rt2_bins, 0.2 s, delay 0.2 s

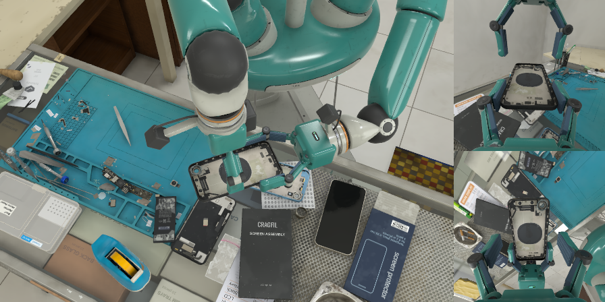R 521 -350 195, 0 -1 -100, -100 0 0, 89. L 520 -296 154, 0 -100 0, -100 0 0, 75. Camera 849 -438 802, -49 14 -86, 33 94 -4

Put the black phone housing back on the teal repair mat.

0 127 128 116 128 128 129 18 128 128 128 128 128 128 82
